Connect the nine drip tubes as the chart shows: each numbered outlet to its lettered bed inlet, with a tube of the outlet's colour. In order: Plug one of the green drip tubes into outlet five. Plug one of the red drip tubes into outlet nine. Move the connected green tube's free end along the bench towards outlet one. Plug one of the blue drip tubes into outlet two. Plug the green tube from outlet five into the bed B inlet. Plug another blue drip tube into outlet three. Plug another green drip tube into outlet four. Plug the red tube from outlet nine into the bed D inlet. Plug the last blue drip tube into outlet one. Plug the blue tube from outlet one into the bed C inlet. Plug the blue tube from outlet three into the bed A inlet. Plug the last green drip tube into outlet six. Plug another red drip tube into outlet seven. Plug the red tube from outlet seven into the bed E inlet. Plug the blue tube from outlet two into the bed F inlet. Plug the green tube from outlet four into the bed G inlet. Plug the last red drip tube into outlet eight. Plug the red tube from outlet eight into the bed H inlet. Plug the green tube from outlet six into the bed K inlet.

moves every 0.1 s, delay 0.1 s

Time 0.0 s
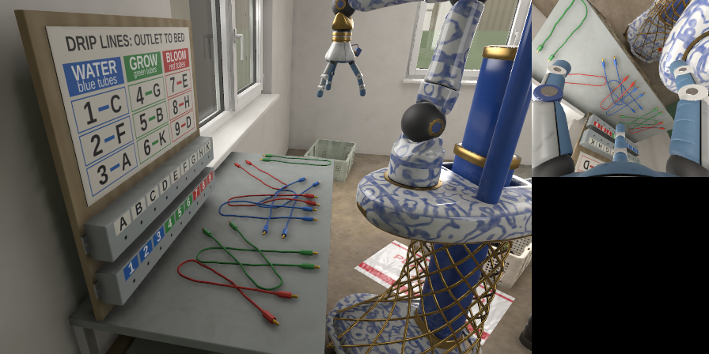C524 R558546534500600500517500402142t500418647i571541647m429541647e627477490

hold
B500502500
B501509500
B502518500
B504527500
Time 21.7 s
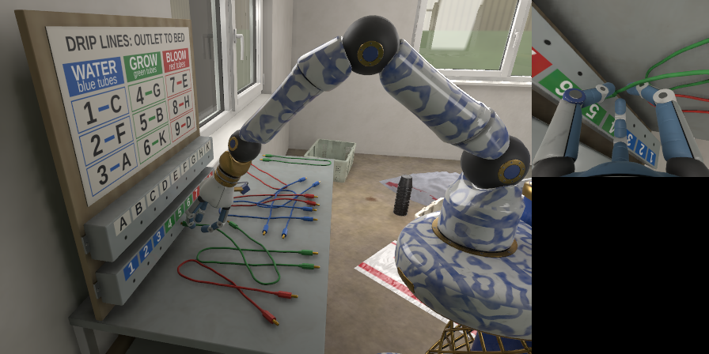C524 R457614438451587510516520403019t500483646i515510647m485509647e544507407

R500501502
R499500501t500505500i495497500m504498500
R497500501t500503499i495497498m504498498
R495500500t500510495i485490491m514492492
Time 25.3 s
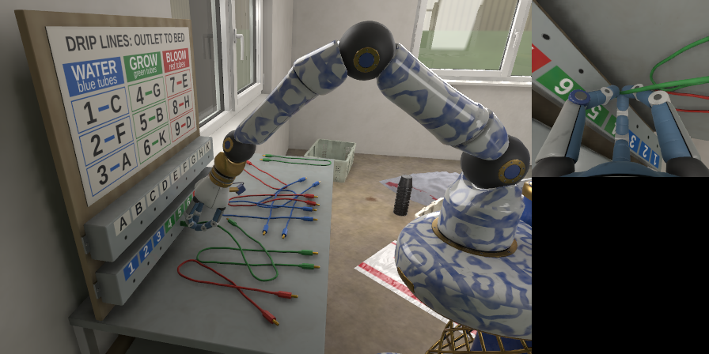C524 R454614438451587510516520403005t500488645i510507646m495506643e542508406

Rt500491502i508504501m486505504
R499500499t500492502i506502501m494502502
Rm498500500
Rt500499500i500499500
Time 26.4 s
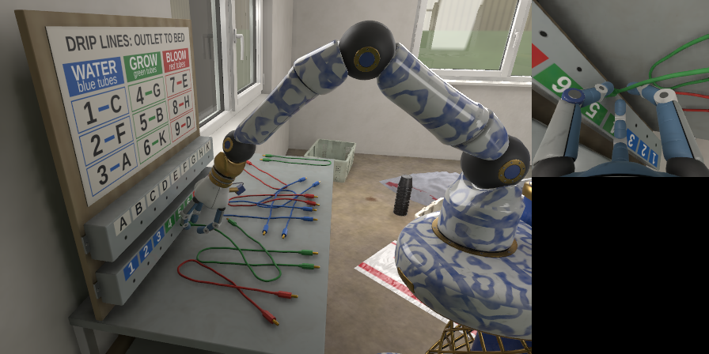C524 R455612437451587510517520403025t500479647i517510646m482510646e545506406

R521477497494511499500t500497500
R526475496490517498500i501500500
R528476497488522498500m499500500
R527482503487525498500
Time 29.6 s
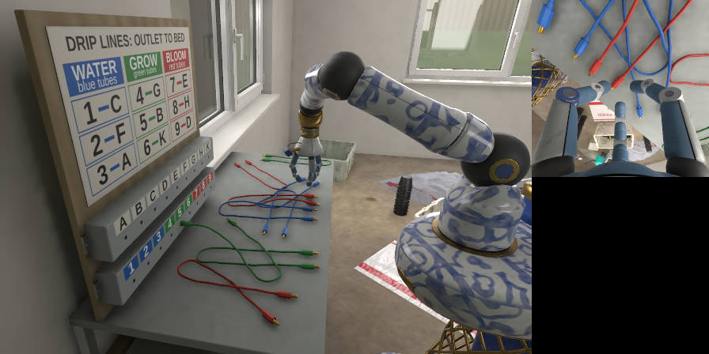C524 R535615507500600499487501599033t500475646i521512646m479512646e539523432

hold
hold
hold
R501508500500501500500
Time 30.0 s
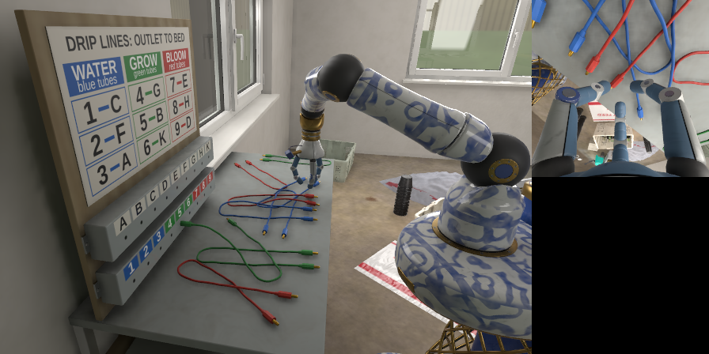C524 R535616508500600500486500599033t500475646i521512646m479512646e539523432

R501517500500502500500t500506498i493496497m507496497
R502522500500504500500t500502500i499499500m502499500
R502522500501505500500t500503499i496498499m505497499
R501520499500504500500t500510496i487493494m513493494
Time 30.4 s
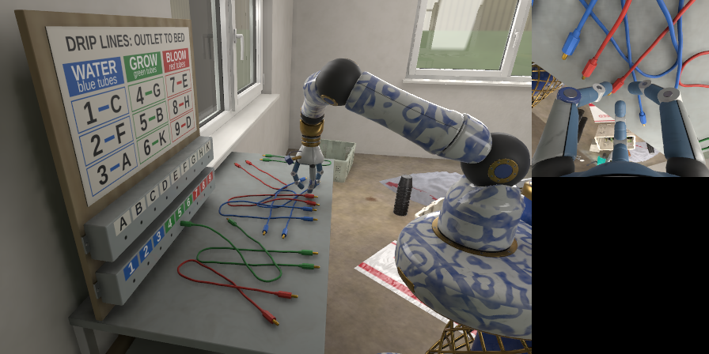C524 R536623508500600500491500600026t500478646i518510645m482510645e538527434

R500515500t500502501i498499501m501499501
R498508501500501500500t500501502i500500502m500500502
R497503502t500499500i501500501m498500501
Rt500510496i487492493m513492493e498505499
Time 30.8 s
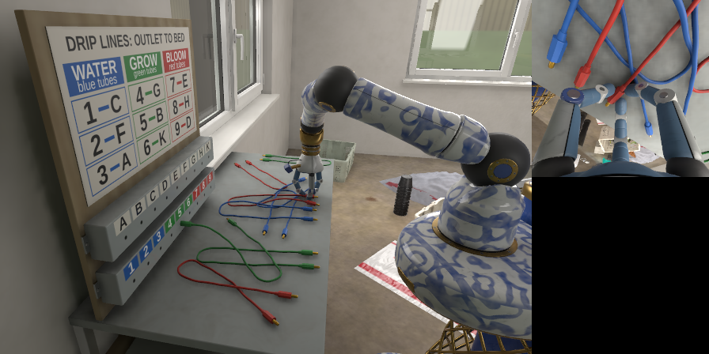C524 R536628508500600500494500600018t500482645i514509645m486508645e537530435

R498502501t500518491i478487486m522487485
R499498500t500518491i479487486m522487485
R499494500i482488487m516488488
R499489500t500518490
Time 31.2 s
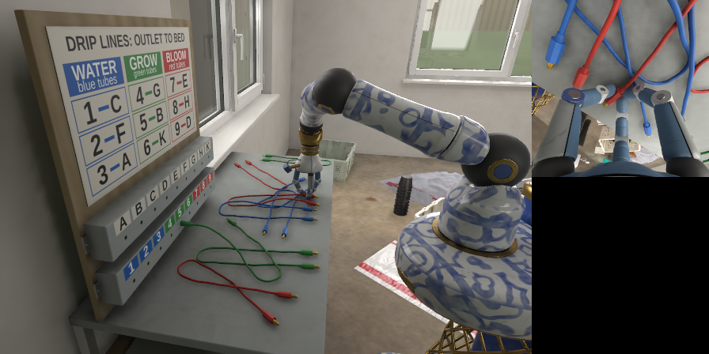C524 R535628508500600500494501600007t500483645i509507643m496506641e537530434

R500486500t500518491
R500488500
R500492500
R500496500
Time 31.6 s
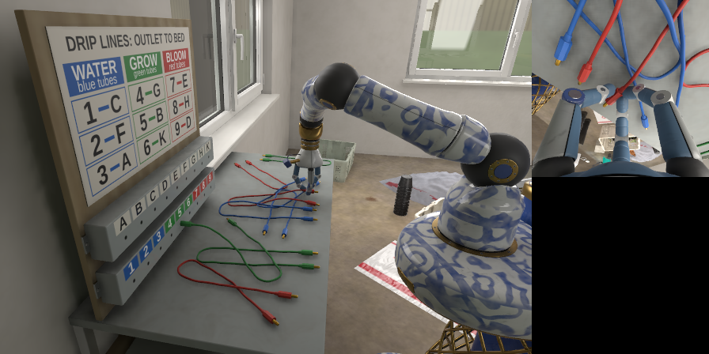C524 R535623508500600500494500600007t500483645i509507643m496506641e538527433

R500498500
hold
hold
R500494500
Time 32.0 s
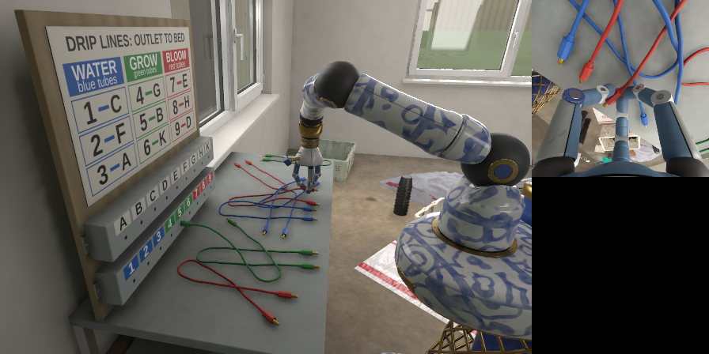C524 R535622508500600500494500600007t500483645i509507643m496506641e538527433

R500489500
R499486500500499501500
R498486500500497501500
R498486499500494500500
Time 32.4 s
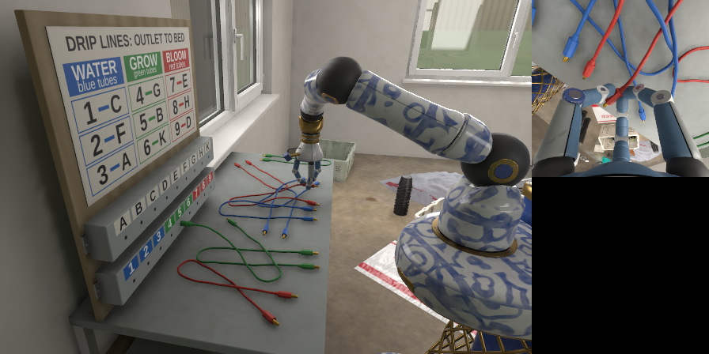C524 R535617508500600500492500600007t500483645i509507643m496506641e539524433

R498486499500492500500e501494495
R497486499500490501500
R497485499500488501500
R498485499500487501500
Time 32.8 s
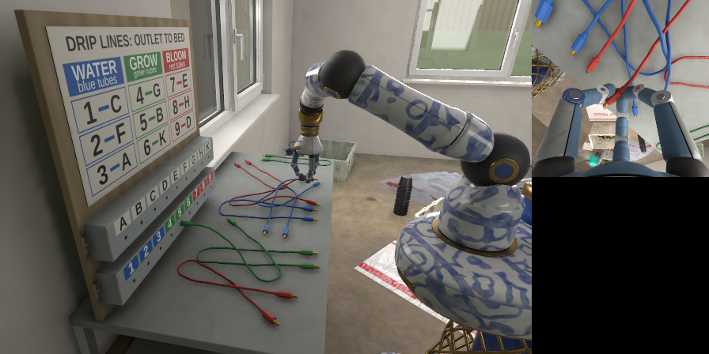C524 R534611508499600500477500597007t500483645i508507643m496506641e540520431

R498485499500486501500
R497484499501485501500
R496484499501484500500
R494485498500483501500
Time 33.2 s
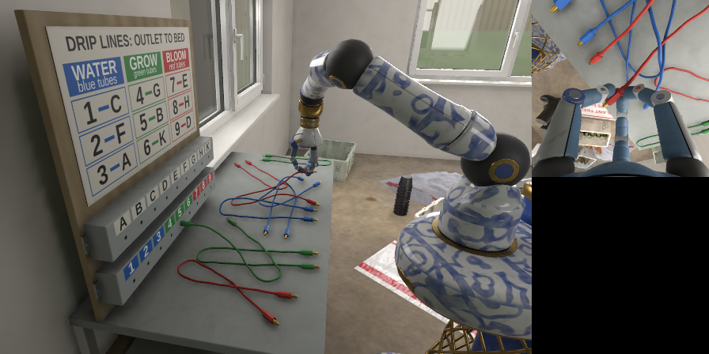C524 R532604507498600501456498590007t500483645i508507643m496506641e543515430

R493486497500481501500
R491486497501480501500e504492495
R489487496501480501500e503494495
R486490495501479501500e503494496
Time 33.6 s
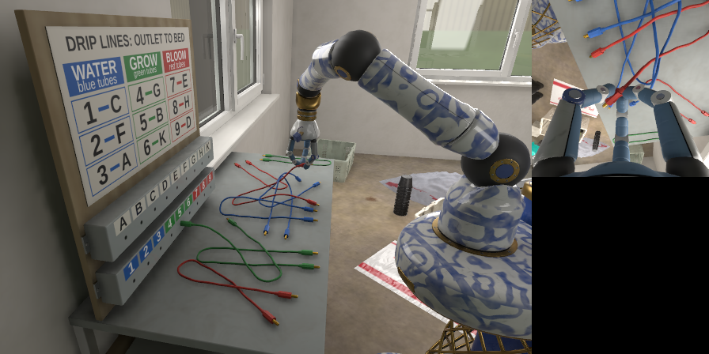C524 R528598506496600501432497573007t500483645i508507643m496506641e545511429

R485493494501477502500e503494497
R484497494501476502500
R483499494502475501500
R482500494502474501500
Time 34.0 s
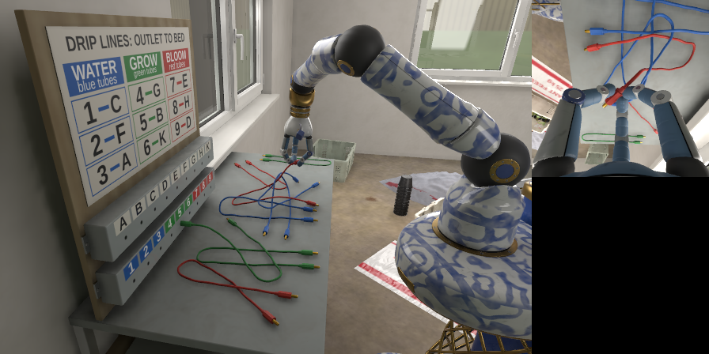C524 R521597503494600501411494545007t500483645i508507643m496506641e546509428

R482500493502473502500
R481501493502472502500
R481501493503471502500
R480501492503470502500e499500498
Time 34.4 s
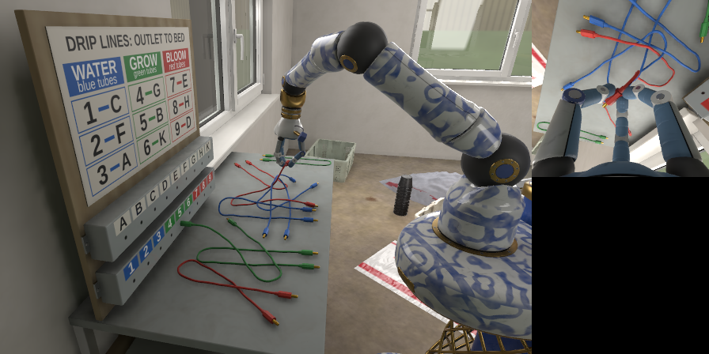C524 R513597501491600502400491504007t500483645i508507643m496506641e547508428

R480501493503469502500e499501499
R479502492504468501500
R479502492504468501500
R477501492504468502500
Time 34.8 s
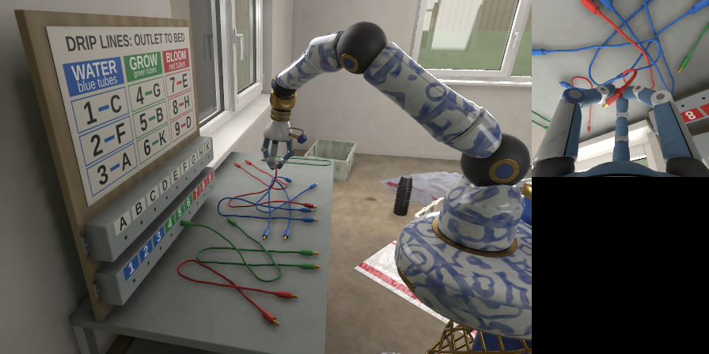C524 R504598497489599502410491458007t500483645i508507643m496506641e547508428

R476501492505467502500
R475501491505465502500
R474502490505465501500
R472502490506465501500e495507500
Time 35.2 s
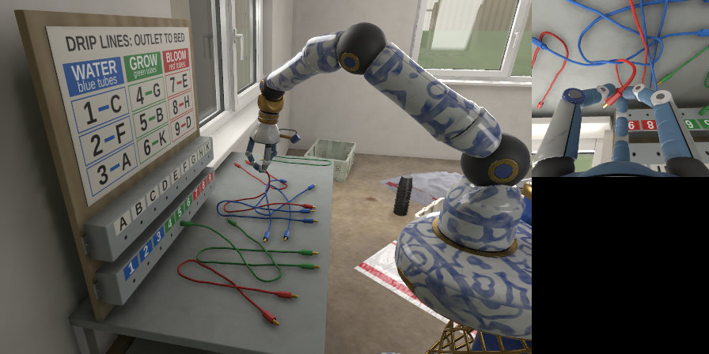C524 R493598494485599503443494418007t500483645i508507643m496506641e546509429

R471503490506466502500e494509500
R473508492505469502500
R476515496505473501500
R479519500504480501500
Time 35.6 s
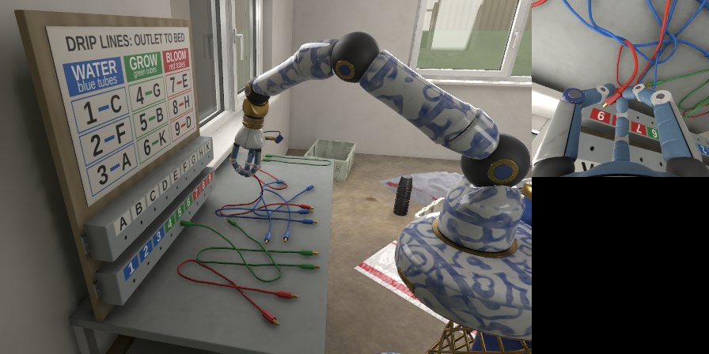C524 R481602491483598503486501401007t500483645i508507643m496506641e543515430

R481520502502487501500
R480523504501494501500
R478526505
R479521504
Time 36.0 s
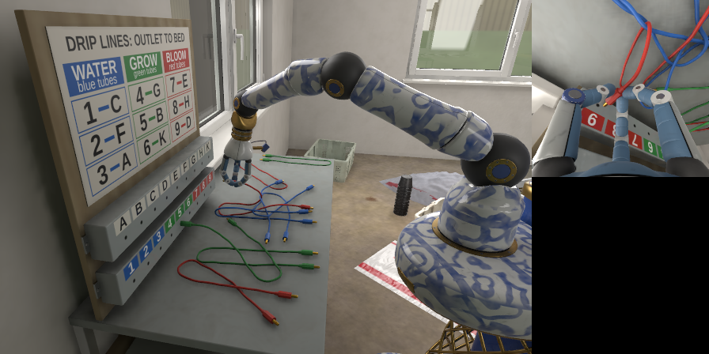C524 R472612492482598503498503400007t500483645i508506643m496506641e539526435

R484514503
R492507501
hold
hold
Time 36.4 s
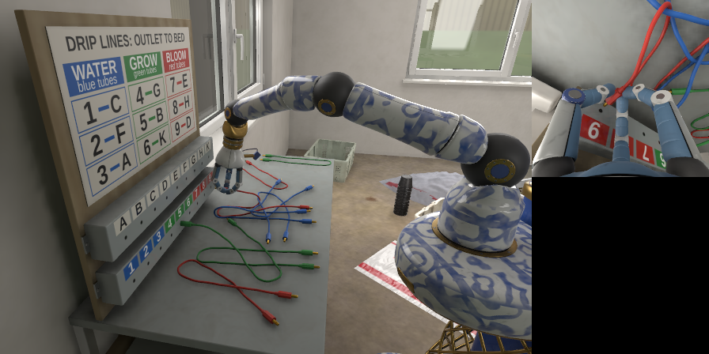C524 R468616493482598503498503400007t500483645i508506643m496506641e537533438

R500499500
R499499500
R497498500
R495497499500501502500
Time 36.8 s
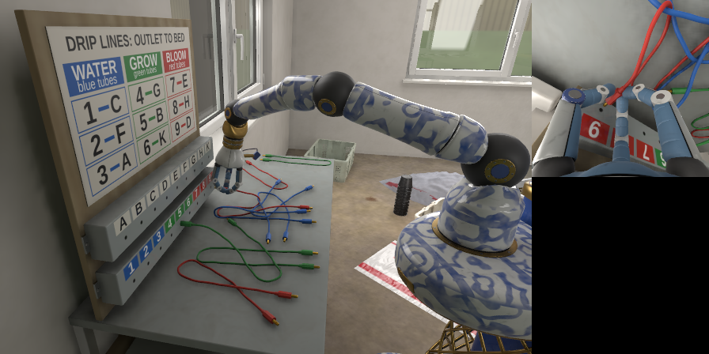C524 R468616493481598503498503400007t500483645i508506643m496506641e537533438

R495498500
R495499500
R495501501
R495501501
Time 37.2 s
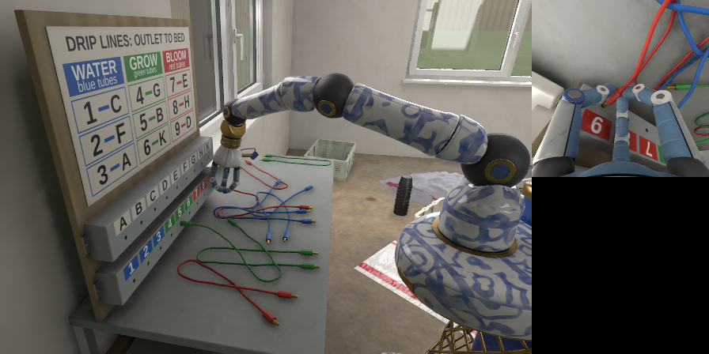C524 R465615493480598504497503400007t500483645i508506643m496506641e537534438

R495500501
R496498501
R497498501
hold
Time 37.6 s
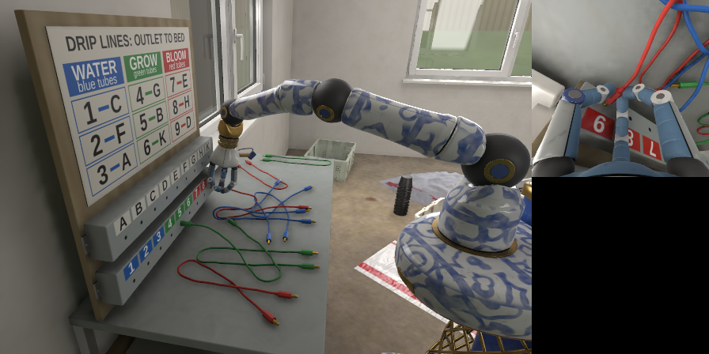C524 R464615493480598504497503400007t500483645i509506643m496506641e537537439

hold
Rt500520489i481488486m514488488
R498498500t500521489i480487486m515487488
R496498500501500504500
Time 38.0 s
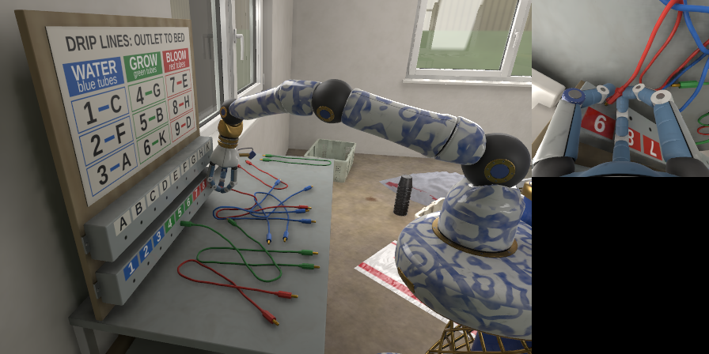C524 R464615493480598504497503400007t500483645i509506643m497506641e537537439

R494498500502500507500
R494497499502500509500t500521488i478487484m515487487
R493497499502500511500
R494498500502500511500
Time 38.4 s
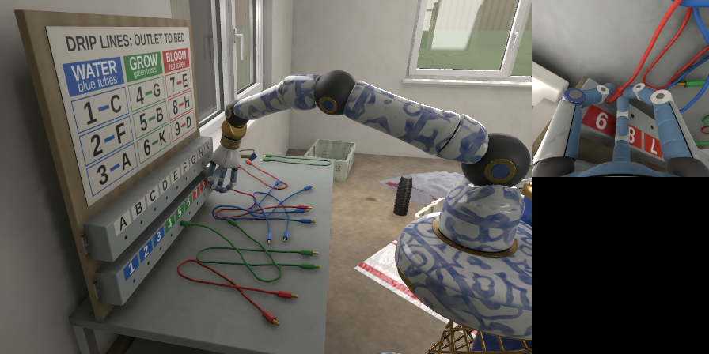C524 R463615493469595506496505400007t500483645i510506643m498506641e539530437

R493497500502500509500
R493497499502500506500
hold
Ri479486484
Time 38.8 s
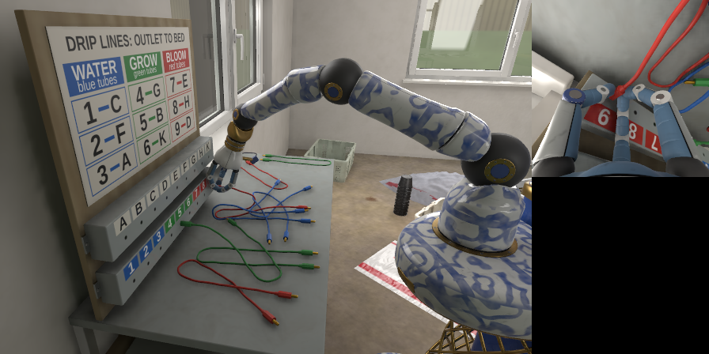C524 R462614494461592508495507400007t500483645i508507643m498506641e540525437

R496500499500499500500
hold
hold
hold
hold
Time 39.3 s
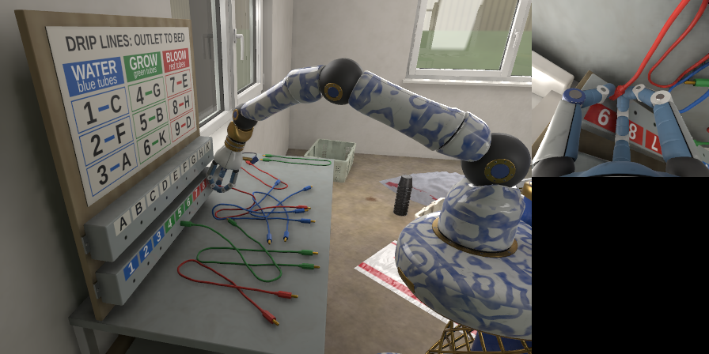C524 R462614494462592508495507400007t500484645i508507643m498506641e540526437

hold
hold
hold
hold
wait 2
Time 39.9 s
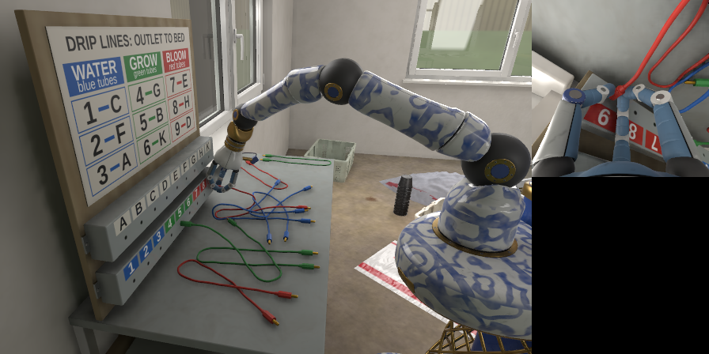C524 R462614494462592508495507400007t500484645i508507643m498506641e540526437

hold
R498499498t500513494i487491492m509492493
R500500497t500502499i497498499m502498499
Rt500499500i500500499m500501500
R500500498500498501500t500501500i500500499m501500500
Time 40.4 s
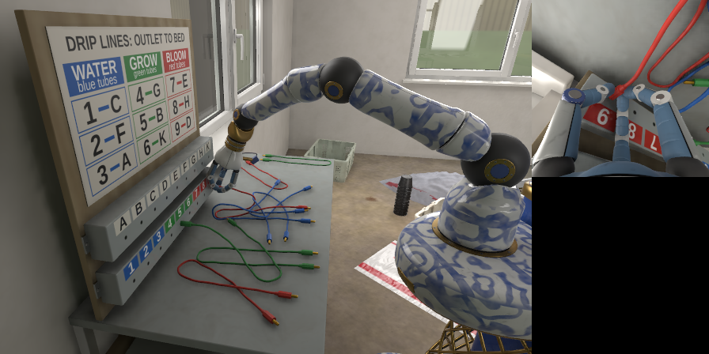C524 R462614493461592508495507400009t500481646i509508644m497506642e540525437

R506500499503493503500i499499499e504490499
R513500500507488505500m501500499e511480502
R517499500509486506500e519475511
R517499500508486505500t500503498e525477520
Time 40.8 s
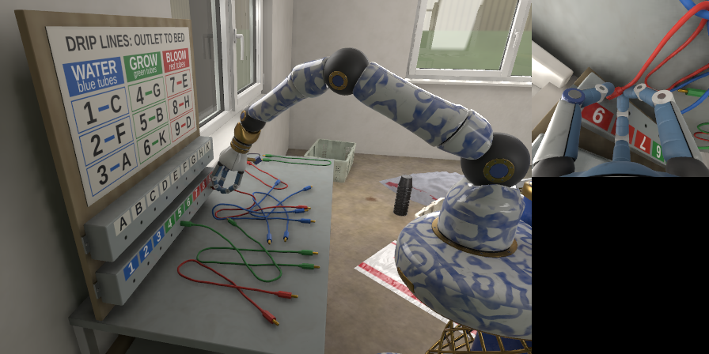C524 R466614493454588510509516402010t500482646i510508644m497507642e545518438

R510499500505491503500
Ri500499500m498501501
Rt500499501i503500501m493502503
Ri504500502m491502504
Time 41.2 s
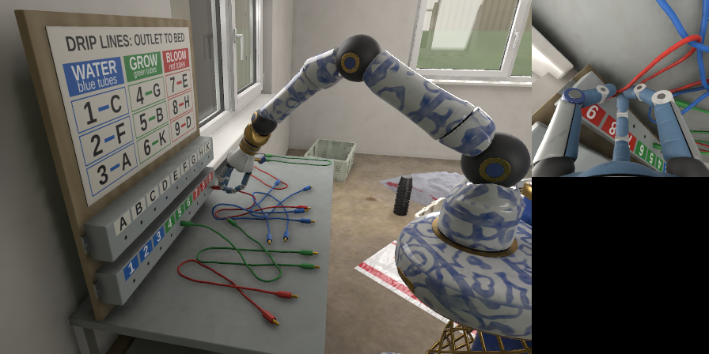C524 R468614493451587510516520403009t500484645i510508644m495507643e549514442

Rt500498502i506500503m491502504
Ri506500502
Ri506500502m496501501
Rt500505500i497497500m503497500
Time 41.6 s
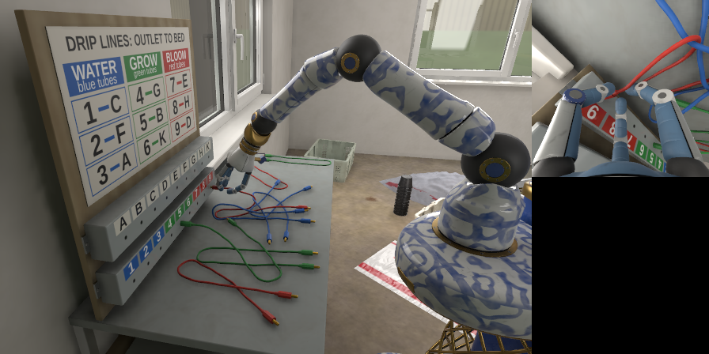C524 R468614493451587510516520403019t500482647i516509647m486509646e549514442

R499501501m503497500
R499502501t500505500i494497499
Rt500501500i497499499m501499500
R498500500t500507497i490494495m509495496e503500504
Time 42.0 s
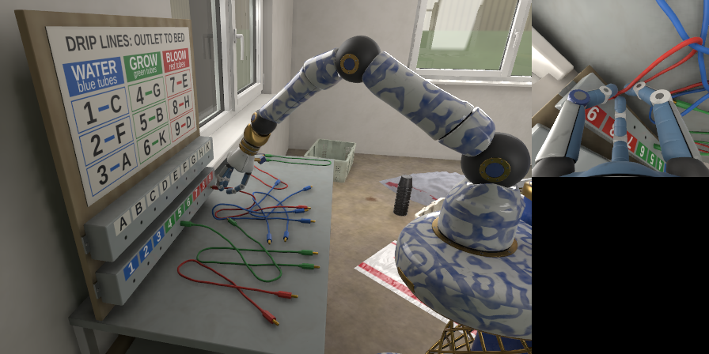C524 R468614494451587510516520403011t500487647i512507647m489506646e549515443

R496500500t500515492i481489488m518490489
R494499500t500512494i485491491m514492492
R493499498t500513493i484490490m513491491
R492499498t500515492i481489488m515489489e499503502
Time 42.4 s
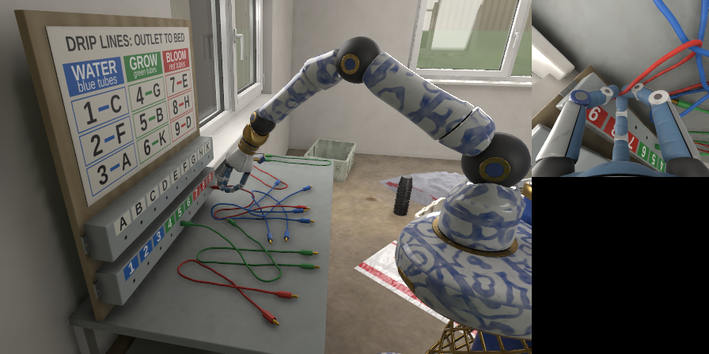C524 R467614494451587510516520403003t500490645i509505645m495506644e549515443

R490500498t500517490i479488485m517487486e500504504
R488501498t500519488i476486482m520485483e498506503
R487501498t500521487i474485480m521484481e497506501
R487501498t500521486i474484479m522483480
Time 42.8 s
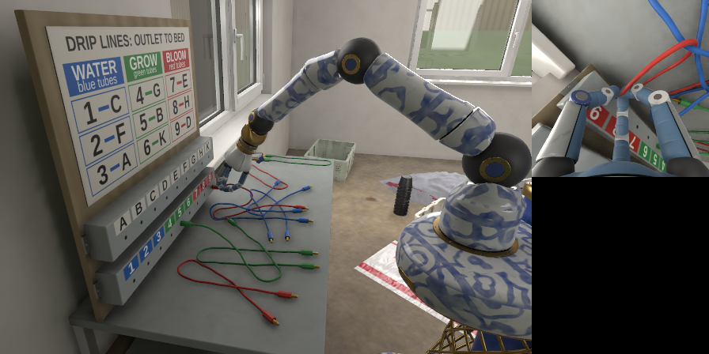C524 R466614494452587510515520403002t500491645i508505644m497507643e550516445

hold
hold
R487501496i474485480m518482482
R487501495
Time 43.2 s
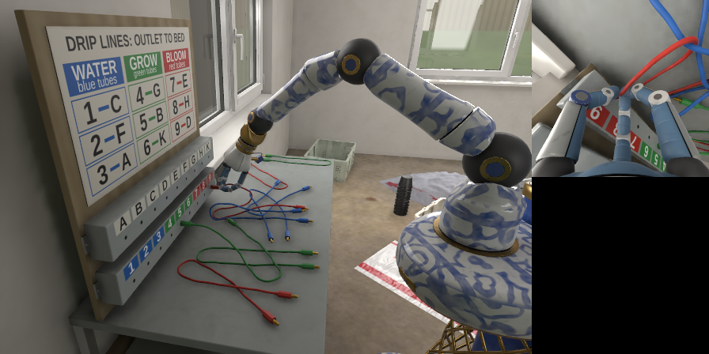C524 R465614494452587510515520403001t500491645i508505644m501507641e549517445

Re499503502
R488500495i473485479
R488500497
R488499498e500505505
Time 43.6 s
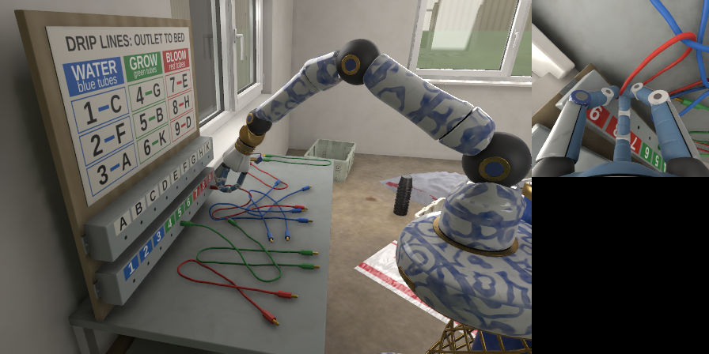C524 R465614494452587511515520403002t500491644i509504644m501507641e550517446

R488499499
R488499500
R488500498
R488500497
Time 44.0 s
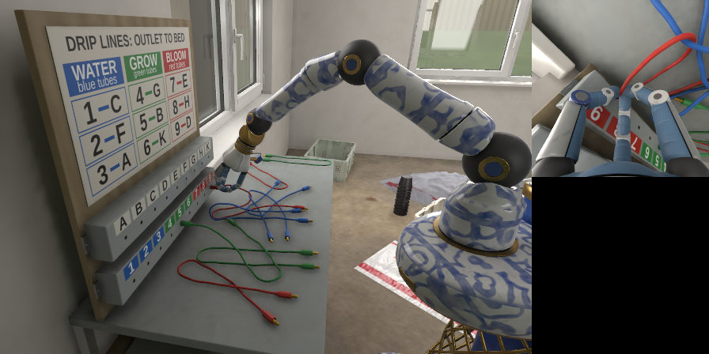C524 R465614494452587510515520403002t500491644i509504644m501507641e550517447

R488500496
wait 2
R494500496e504500504
R499500495i473485479m517484484e508496507
R499499495t500514491i480490486m510488490
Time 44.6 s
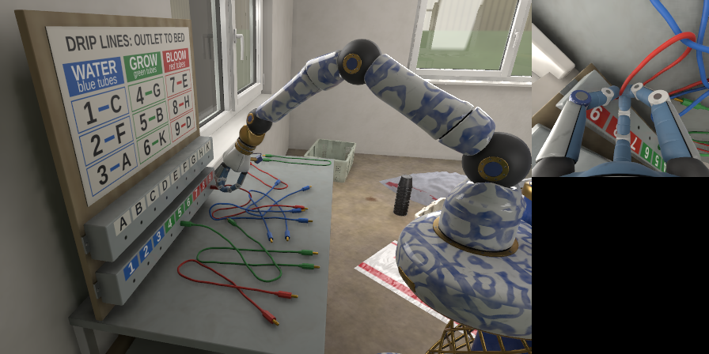C524 R465614494452587511515520403001t500491645i509504644m501507641e552516448

Rt500501498i495498497m497498500
Rt500492502i506505502m486505505
Rt500492502i508506502m484506506
Rt500492502i508506502m484504505
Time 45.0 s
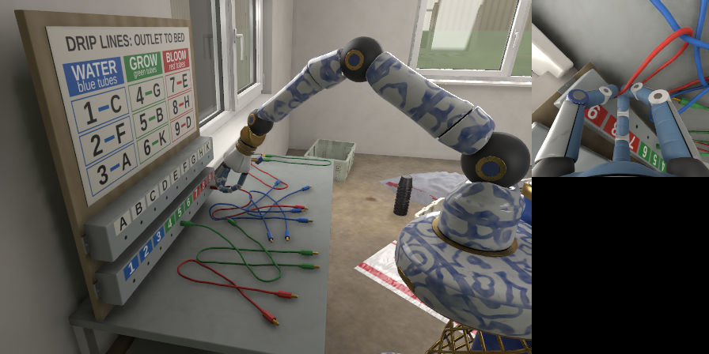C524 R466614493451587510516520403010t500486645i512506646m493508644e553515449

R498500499t500493502i504503501m492501502
Rt500495501i501501500m498499500
Rt500499500
Rt500502500
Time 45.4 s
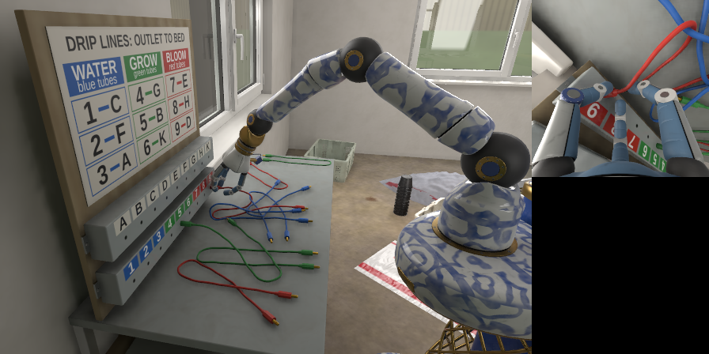C524 R465614492451587510516520403025t500478647i517510647m483510647e553516449

Rt500503499i499500500
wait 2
R504493499499501500500t500495500i504502500m496502500
R509486498498503499500t500494500
R514481497496508497500t500495500m496502500
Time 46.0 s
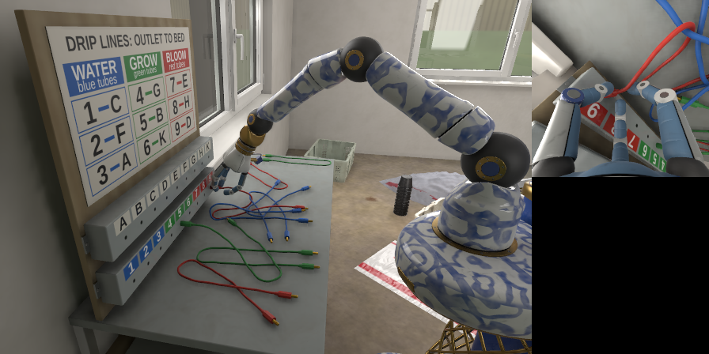C524 R466612492451587510515519403027t500478647i518511647m482510647e554513448

R517480496492512494500t500499500
R519479495490517492500
R520480494489521490500
R517486489489522490500
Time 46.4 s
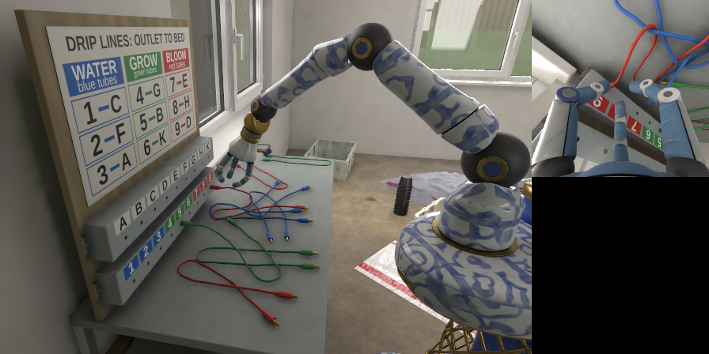C524 R474604490461592508496507400032t500475647i521512647m479512647e555506441

R512493484490522490500
R507501478490524488500
R501507472491527487500
R496513469492529486500
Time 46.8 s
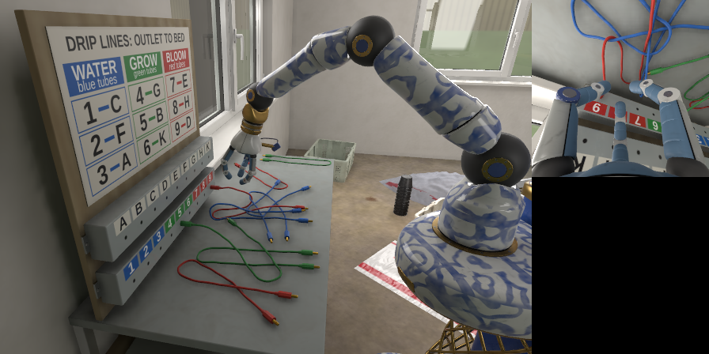C524 R479602482478597504461495408032t500475647i521512647m479512647e549507432

R494515470493528486500
R494516473495523489500
R495515476498517492500
R496514479499510495500
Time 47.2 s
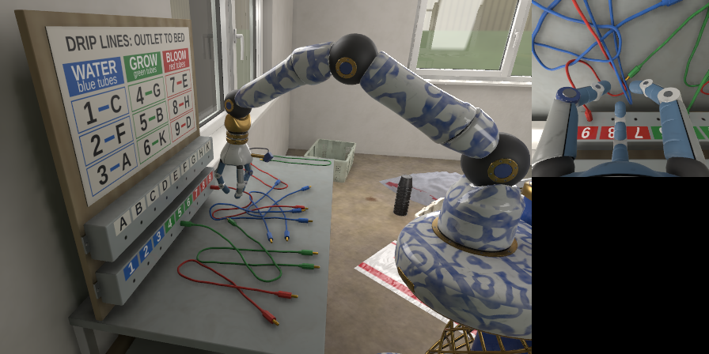C524 R477608470496600501430498429032t500475647i521512647m479512647e541516425

R496513482499504498500
R498514487499501499500
R499513493
R499508497
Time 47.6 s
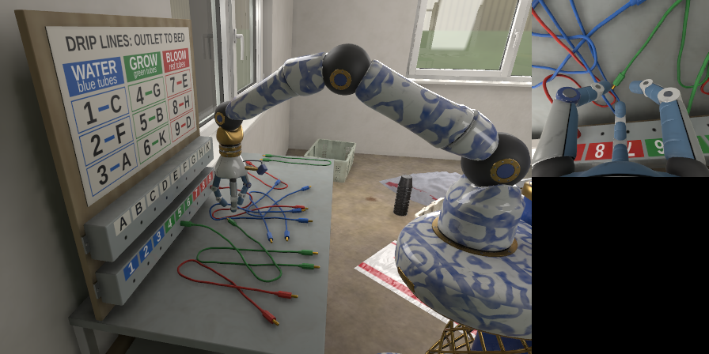C524 R476615463500600500425500434032t500476647i521512647m479512647e538519423

R500503499
hold
hold
R500508500
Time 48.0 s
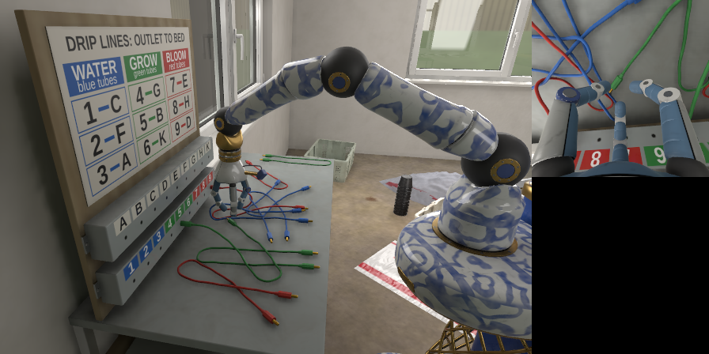C524 R476616463500600500425500434032t500475647i521512647m479512647e538519423

R500516500
R499521500500499500500
R499522500e494513499
R500519500
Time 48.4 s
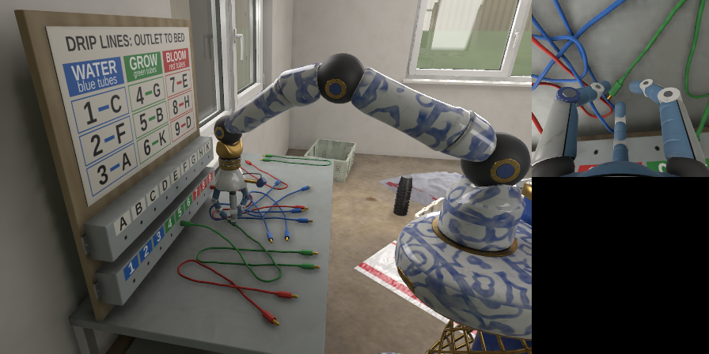C524 R476624463500600499426500433032t500476647i521512647m479512647e536524424

R500514500
R500507500
R500504500500499500500
Rt500505500i496498500m504498500
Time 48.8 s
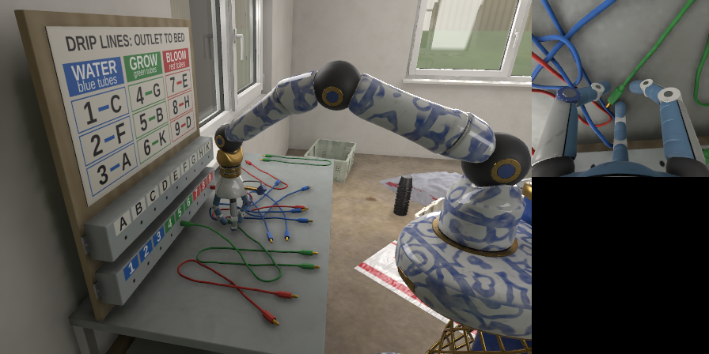C524 R476627463500600500426500433032t500476646i521512646m479512646e535526424

R500503500500500500500
hold
Rt500505500i496497500m504498500
Rt500505500i496497500m504498500
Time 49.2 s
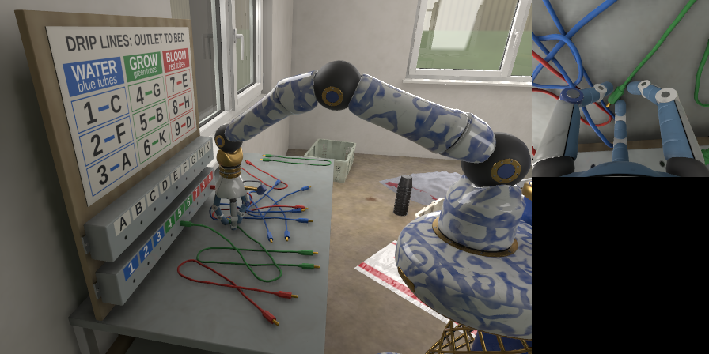C524 R476627463500600500426500433024t500480647i517510646m483510646e535526424

Rt500505500i496497500m504498500
Rt500505500i496498500m504497500
Rt500501500i496498500m500499500
Rt500502499i499499499m501499499
Rt500509495i490494494m511493494
